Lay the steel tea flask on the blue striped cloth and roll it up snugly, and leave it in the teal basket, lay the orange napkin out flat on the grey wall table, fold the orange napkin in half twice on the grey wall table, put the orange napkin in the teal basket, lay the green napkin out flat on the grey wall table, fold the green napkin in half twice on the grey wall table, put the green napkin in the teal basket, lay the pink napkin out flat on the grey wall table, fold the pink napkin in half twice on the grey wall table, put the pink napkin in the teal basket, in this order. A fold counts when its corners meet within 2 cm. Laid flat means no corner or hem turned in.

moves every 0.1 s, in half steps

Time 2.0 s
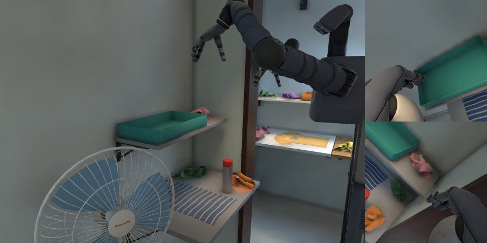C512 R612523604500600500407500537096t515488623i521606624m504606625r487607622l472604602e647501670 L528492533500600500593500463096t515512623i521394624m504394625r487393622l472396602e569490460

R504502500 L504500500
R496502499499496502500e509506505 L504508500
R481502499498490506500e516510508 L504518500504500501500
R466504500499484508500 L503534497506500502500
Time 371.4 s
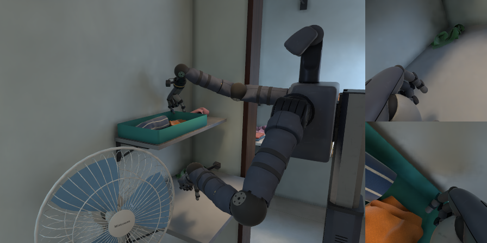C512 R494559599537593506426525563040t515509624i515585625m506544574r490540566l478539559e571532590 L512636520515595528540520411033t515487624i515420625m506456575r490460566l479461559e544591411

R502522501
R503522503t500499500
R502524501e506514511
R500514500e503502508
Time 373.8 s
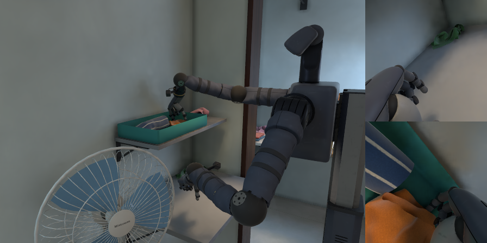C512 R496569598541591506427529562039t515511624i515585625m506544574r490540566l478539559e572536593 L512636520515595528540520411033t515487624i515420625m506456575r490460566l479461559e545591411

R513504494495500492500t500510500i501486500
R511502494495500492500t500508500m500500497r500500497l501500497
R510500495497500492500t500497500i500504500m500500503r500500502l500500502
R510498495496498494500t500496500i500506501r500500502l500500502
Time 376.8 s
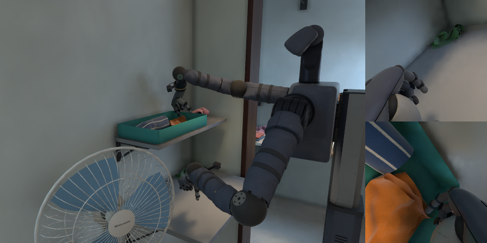C512 R503561597554584506432539562038t515511624i515582625m506544575r490540566l479539559e571528590 L512636520515595528540520411033t515487624i515420625m506456575r490460566l479461559e544591411

Rt500499500i500502500
R499502504
R495506507500500504500t500498500
R493508508500498506500
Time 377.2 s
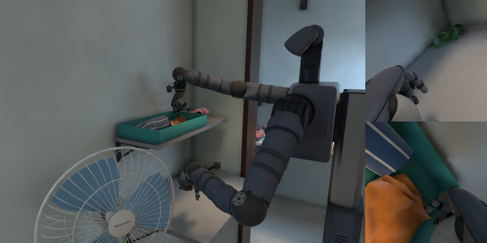C512 R502562597552585506431538562040t515509624i515584625m506544575r490540566l479539559e571529590 L512636520515595528540520411033t515487624i515420625m506456575r490460566l479461559e544591411

R493508508500498504500t500498500i500502501
R491506507500498504500
R489506506500498506500t500498500i500502500
R489504506502498511500
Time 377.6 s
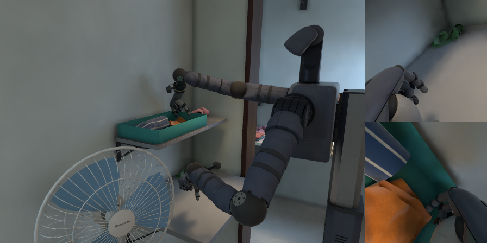C512 R499563599548587507429535561043t515508625i515586626m506544575r490540566l479539559e571530591 L512636520515595528540520411033t515487624i515420625m506456575r490460566l479461559e544591411

R489502506505496515500t500498500i500502500e512504524
R488500508505494515500t500498500e516500525
R489498506504494517500
R490488494502500516500
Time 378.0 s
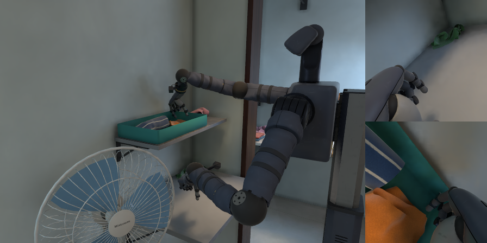C512 R497563600537592512423523559046t515506625i515588626m506544575r490540566l479539559e574530596 L512636520515595528540520411033t515487624i515420625m506456575r490460566l479461559e545591411

R490476481499504513500
R490468477498506510500
R490466475496508509500
R490466475496508511500
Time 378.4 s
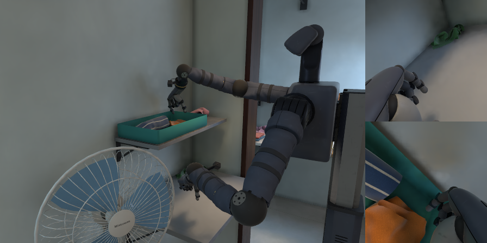C512 R494557595530595508425518563046t515506625i515588626m506544575r490540566l479539559e574528595 L512636520515595528540520411033t515487624i515420625m506456575r490460566l479461559e545591411

R490468475496508511500
R492468477496508511500
R492470477498506510500
R493480484500504506500
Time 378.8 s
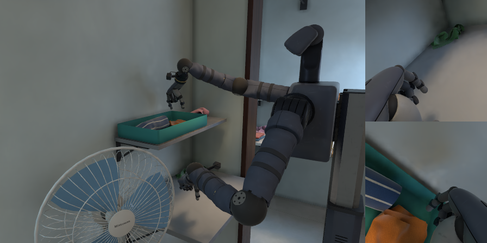C512 R492550590522597505427514567046t515506625i515588626m506544575r490540566l479539559e573525593 L512636520515595528540520411033t515487624i515420625m506456575r490460566l479461559e545591411

hold
hold
hold
R502500501
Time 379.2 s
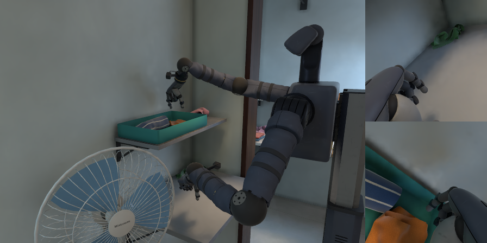C512 R491550590522597504427513567046t515506625i515588626m506544575r490540566l479539559e572525592 L512636520515595528540520411033t515487624i515420625m506456575r490460566l479461559e545591411

R502502501
R503514510498496493500t500504500i501497500m500500499
R505530521499492487500t499501500i500499500m500499500
R505538526499490485500t500503500i500498500
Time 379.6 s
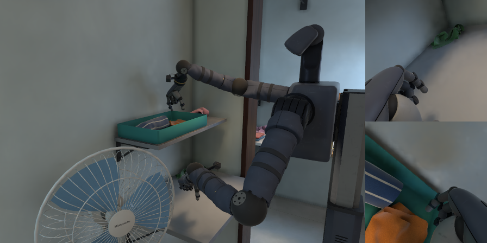C512 R492554593528596505425519564043t515507625i515587626m506543574r490540566l479539559e572526592 L512636520515595528540520411033t515487624i515420625m506456575r490460566l479461559e545591411

R505538526500490483500t500499500i500500499
R504538523500492483500t500503500i500497500m500500499
R505536521501492486500t500499500i500501500m500501500e493502491
R504530517502494490500
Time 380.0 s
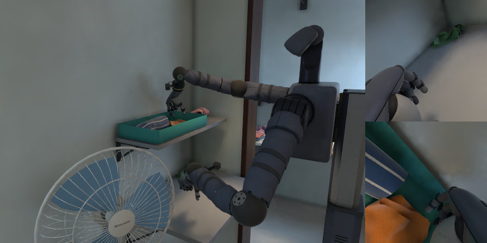C512 R494562598539592507424528559042t515508625i515586626m506544574r490540566l479539559e571528591 L512636520515595528540520411033t515487624i515420625m506456575r490460566l479461559e544592411

R503522508
R501512503e505498508
R502504501e502498505
Re503498503
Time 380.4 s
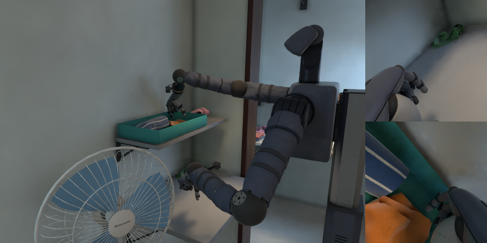C512 R494565598540591508424528559043t515507625i515587625m506544575r490540566l479539559e572528592 L512636520515595528540520411033t515487624i515420625m506456575r490460566l479461559e544591411

hold
hold
hold
R501504503
R501508503
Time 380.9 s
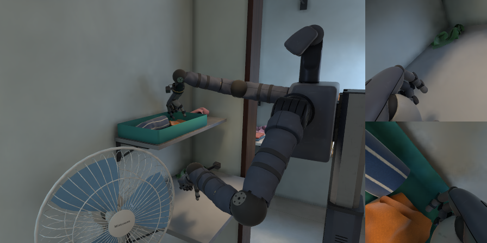C512 R494565598540591508424528559043t515507625i515587625m506544575r490540566l479539559e572528592 L512636520515595528540520411033t515487624i515420625m506456575r490460566l479461559e545591411

R501510503
R501512503
R501512503
R501510503
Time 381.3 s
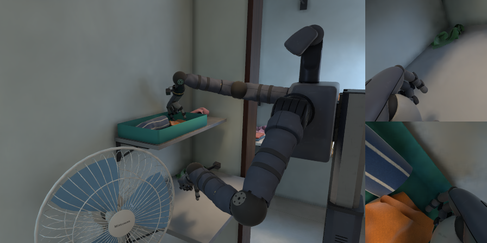C512 R494568599540591508424528559043t515507625i515587625m506544575r490540566l479539559e572530593 L512636520515595528540520411033t515487624i515420625m506456575r490460566l479461559e545591411

R502510501
R504508500
R505504498498502495500t500504500i500495500m500499499r500500499
R508502497497504492500t501509500i501490500m500500497r500500497l500500498
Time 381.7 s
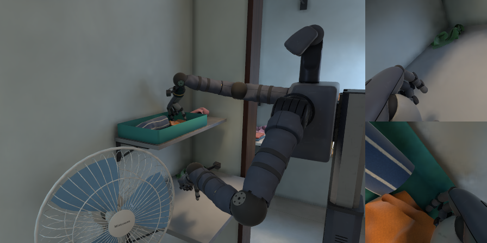C512 R495569599541591507425529559043t515508625i515587625m506544574r490540566l479539559e572531593 L512636520515595528540520411033t515487624i515420625m506456575r490460566l479461559e545591411

R509502493497502490500i501491500m500500497
R509502493498502489500t500499500i500501500m500500499r499500500l501500500
R507500494497504490500i499505500m500500502r500500502l500500502
R509500493497504490500t499496500r500500502
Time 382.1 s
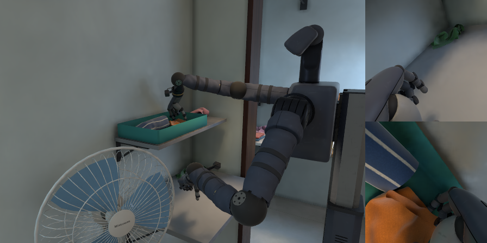C512 R497569597547588504428535560036t515512625i515582625m506544573r490540564l479539558e570530589 L512636520515595528540520411033t515487624i515420625m506456575r490460566l479461559e545591411

R510502495498504489500r500500502
R510502495498504489500t500501500i501500500e492488477
R510502495497502492500t500503500i501497500e495488490
R511504494t500508499i501491500m500500498r500500498l501500498e502496507
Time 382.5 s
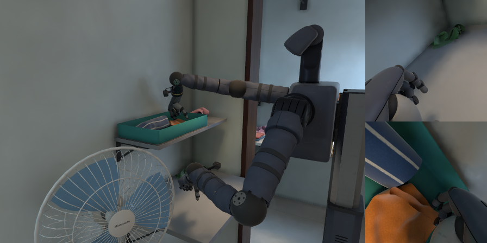C512 R498568596552585503432540561039t515511625i514587625m506544574r490540566l478539560e569528586 L512636520515595528540520411033t515487624i515420625m506456575r490460566l479461559e545591411

R514504492t500508499i501490500m500500497r500500497e502500516
R513502494t500509499i501489500m500500497r500500497l501500497e504498517
R510500495t500495500i500503500m500500502r500500502l500500501e507496516
R510500491r500500502e506494513
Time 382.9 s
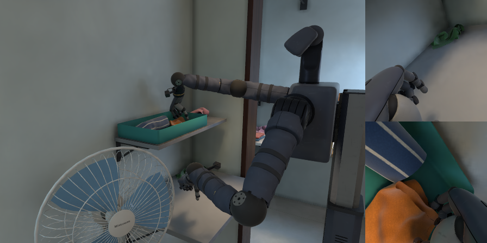C512 R501568595553585502432541561026t515519624i515576625m506544572r490540564l479539557e571527589 L512636520515595528540520411033t515487624i515420625m506456575r490460566l479461559e544591411

R509500493i500507500e506498513
R509500493t500498500r500500501l500500501
R510502495
R510502495i501500500
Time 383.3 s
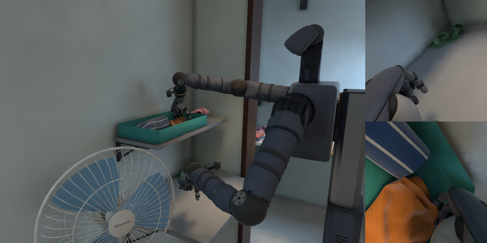C512 R503568593553585502432541561036t515513624i515583625m506544574r490540566l479539559e572527592 L512636520515595528540520411033t515487624i515420625m506456575r490460566l479461559e545591411

R511502494i501499501
Ri501497501
R503504497499500497500
Ri501495500
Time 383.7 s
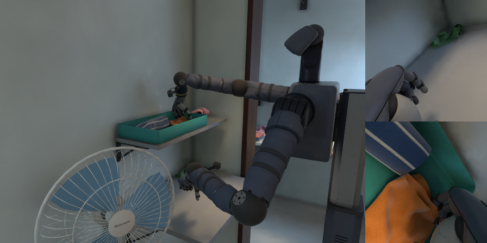C512 R504568592553585502432540561036t515513624i515583626m506544574r490540566l479539559e573527594 L512636520515595528540520411033t515487624i515420625m506456575r490460566l479461559e545591411

R503504499i501495500
hold
R501502503501500498500i501496500
R502504507503500497500
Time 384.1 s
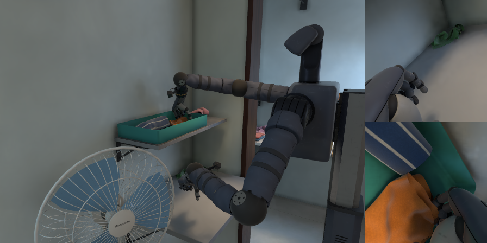C512 R504568593553584503432541561034t515513624i515579626m506544574r490540566l479539559e573527593 L512636520515595528540520411033t515487624i515420625m506456575r490460566l479461559e545591411

R501504509505500498500
R500502511506500496500i500501500
R502502511508500497500
R502502511508498497500i499503500
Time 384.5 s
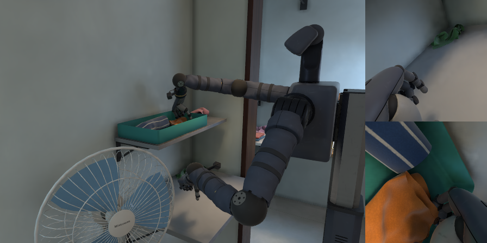C512 R504569595555583507433539563032t515513624i516576625m506544574r490540566l479539559e572527592 L512636520515595528540520411033t515487624i515420625m506456575r490460566l479461559e545591411

R502502511508498497500i499504500
R502502511508500497500t500501500
R502502511507500498500t500499500i499506500
R498502510504498500500i499507500
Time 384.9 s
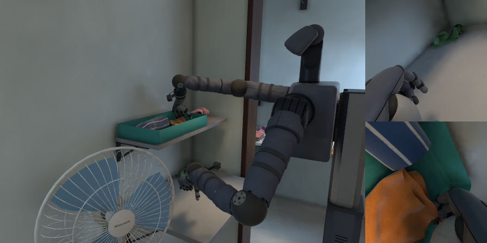C512 R504569597557581512433537565033t515513624i515578625m506544574r490540566l479539559e572527591 L512636520515595528540520411033t515487624i515420625m506456575r490460566l479461559e545591411

R496502511504498501500
R496502511503498503500i500507500
R496504511503498503500i500507500
R493504512t500498500i500507500
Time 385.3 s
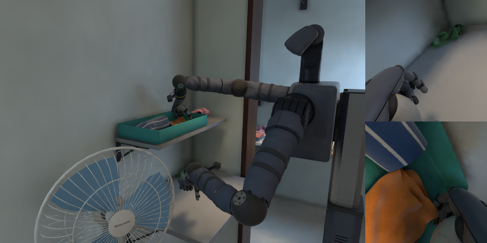C512 R503569599555582515432534565035t515512624i515581625m506544574r490540566l479539559e572527592 L512636520515595528540520411033t515487624i515420625m506456575r490460566l479461559e545591411

R493504512501498503500i500508500
R494504510503498503500
R494504510i500508500
R497504507502498501500
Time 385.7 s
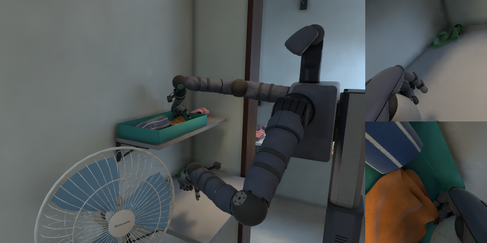C512 R502569601554583517430532565037t515511624i515582625m506544574r490540566l479539559e572527592 L512636520515595528540520411033t515487624i515420625m506456575r490460566l479461559e545591411

R499504504
hold
hold
R494504504499500504500t500499500i500509499
R492502505499498508500t500498500i500511499
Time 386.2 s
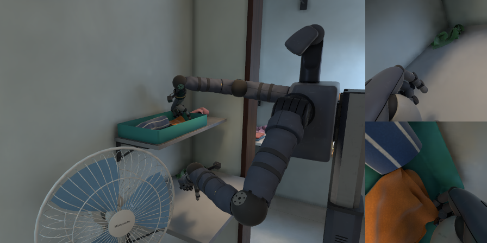C512 R502569602552583518429530564038t515510624i515583625m506544574r490540566l479539559e572527593 L512636520515595528540520411033t515487624i515420625m506456575r490460566l479461559e545591411

R491502507499496508500i501510499
R489502506499496508500t500497501i501508500
R489500506501496509500t500498500
R487500506501496509500t500497500i501506500
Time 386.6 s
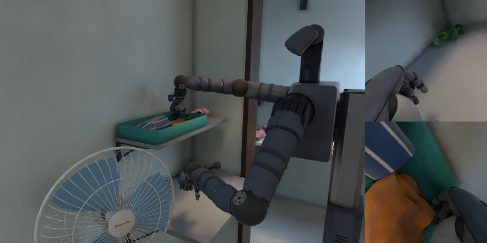C512 R499569603546587520426525562046t515507625i515592625m506544574r490540566l479539559e574527595 L512636520515595528540520411033t515487624i515420625m506456575r490460566l479461559e545591411

R487500506499498508500i501503500
R490496503498498510500i501500500
R492482493496500511500i500498500
R494468483493504512500i499495500
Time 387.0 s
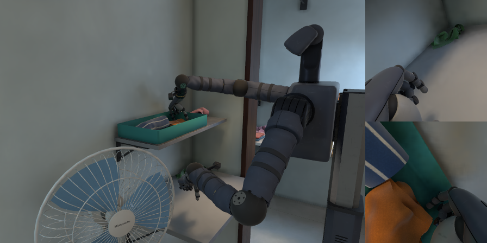C512 R497568603539590519423520561048t515506624i516594625m506544574r490540566l479539559e575527597 L512636520515595528540520411033t515487624i515420625m506456575r490460566l479461559e545591411

R494462476490508513500i499495500
R494462476490508513500
R494462476490508513500i500498500e506476500
R494462476490508513500e506480500
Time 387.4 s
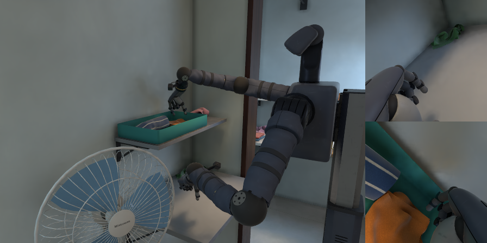C512 R495559598530595510425517564046t515505624i515589625m506544574r490540566l479539559e576523597 L512636520515595528540520411033t515487624i515420625m506456575r490460566l479461559e545591411

R494462476490508513500e504486500
R495466479490506513500
R496480488495504509500
R499494497
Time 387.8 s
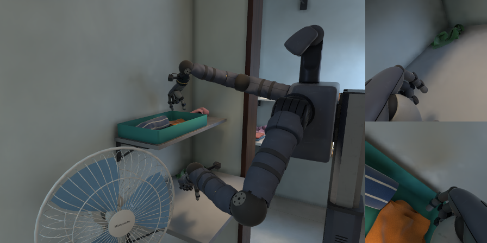C512 R493553593522598503427514567046t515505624i515588625m506544574r490540566l479539559e576521598 L512636520515595528540520411033t515487624i515420625m506456575r490460566l479461559e544591411

R500500500
hold
R504502501t500501500i500497500
R514510501500498496500t500506500i500493500m500500499r500500499l500500499
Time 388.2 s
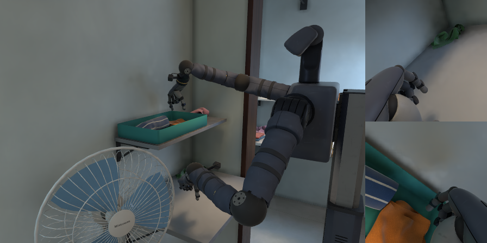C512 R493553593522598503427514567046t515505624i515588625m506544574r490540566l479539559e577521598 L512636520515595528540520411033t515487624i515420625m506456575r490460566l479461559e544591411

R527518502499498491500t500503500i500497500m500499500r500501500l500499500
R531522503500498489500t500504500i500495500
R531524503500496489500i500499500m500500501r500500501
R532524502498496489500t500504500i500495500m500500499r500500499l501500500
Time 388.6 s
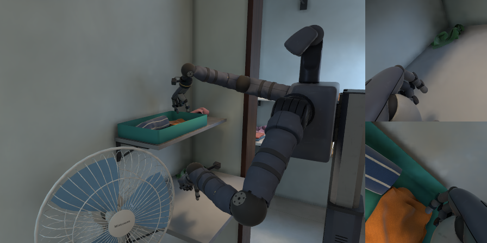C512 R500557594529596504427519565038t515510624i515582625m506543574r490541566l478539560e579523602 L512636520515595528540520411033t515487624i515420625m506456575r490460566l479461559e544591411

R532522502498498489500t500501500i500501500m500501500r500499500
R521524502
R510526502t500499500m500500501
R507526503501500498500
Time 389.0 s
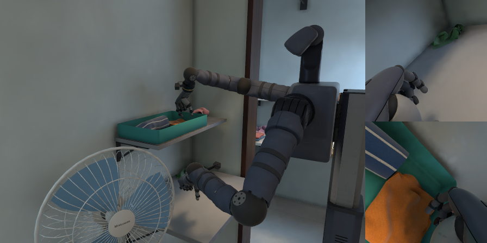C512 R505563594533594503427523564037t515511624i515582625m506544574r490540566l479539559e581526606 L512636520515595528540520411033t515487624i515420625m506456575r490460566l479461559e544591411

R506524502
R504516500
hold
hold
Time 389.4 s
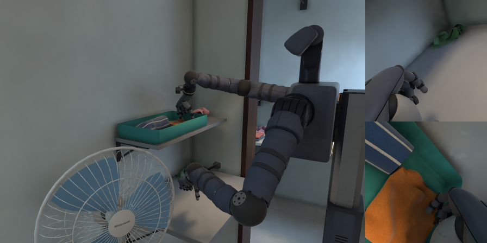C512 R506566594534594504427524564037t515511624i515583625m506544575r490540566l479539559e581528607 L512636520515595528540520411033t515487624i515420625m506456575r490460566l479461559e544591411

hold
R500500500
R499504502
R499508502
R500508500
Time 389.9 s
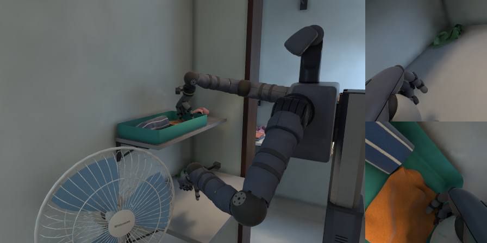C512 R506567595534594504427524564037t515511624i515583625m506544575r490540566l479539559e581529607 L512636520515595528540520411033t515487624i515420625m506456575r490460566l479461559e544591411

R500508500
R500508500
R500506500
R500506500
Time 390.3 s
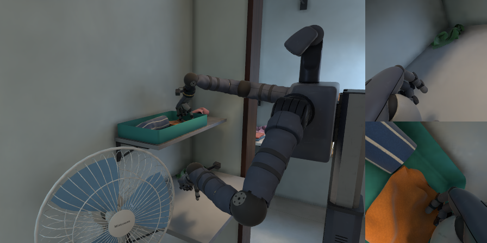C512 R506569594534594504427524564037t515511624i515583625m506544575r490540566l479539559e581530607 L512636520515595528540520411033t515487624i515420625m506456575r490460566l479461559e544591411

R500506500
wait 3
R502502501
Ri500501501
R499504502
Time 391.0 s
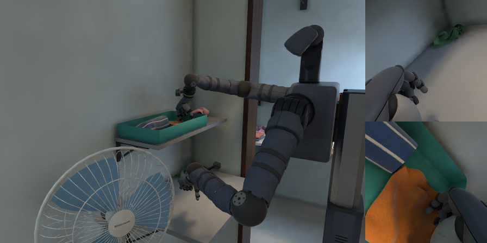C512 R506569594534594504427523564037t515511624i515583625m506544575r490540566l479539559e582530607 L512636520515595528540520411033t515487624i515420625m506456575r490460566l479461559e544591411

R497504503
R493504506
R493506508
R491506507
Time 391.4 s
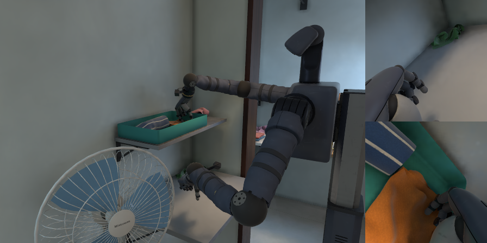C512 R504569595534594504427523564036t515511624i515579626m506544575r490540566l479539559e581530606 L512636520515595528540520411033t515487624i515420625m506456575r490460566l479461559e544591411

R491506507i501505500
R493504506i501506500
Ri501507500
Ri500508500
hold
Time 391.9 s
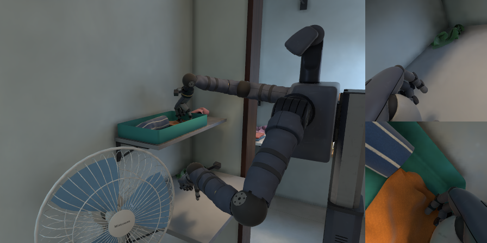C512 R504569596534594504427523564036t515511624i515581626m506544575r490540566l479539559e580530606 L512636520515595528540520411033t515487624i515420625m506456575r490460566l479461559e544591411

Ri500508499
hold
hold
hold
hold
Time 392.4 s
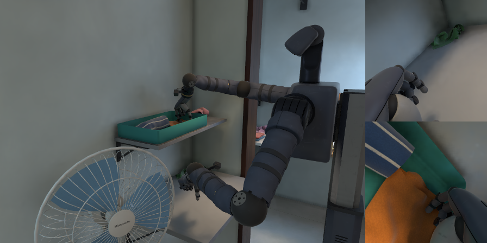C512 R504569596534594504427523564038t515511624i515584625m506544575r490540566l479539559e580530606 L512636520515595528540520411033t515487624i515420625m506456575r490460566l479461559e544591411

R497492501500500504500i500505501
R497482501500498506500
R499468497500498511500i500499500
R500458494502500516500i500495500
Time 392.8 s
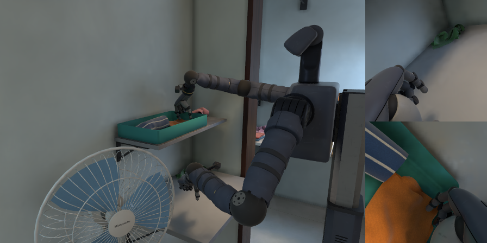C512 R503565596527596505425518564040t515511624i515587625m506544575r490540566l479539559e582529607 L512636520515595528540520411033t515487624i515420625m506456575r490460566l479461559e544591411

R501452492504500519500
R500452489502500518500i500497500
R499454487502502518500
R498458484502502518500
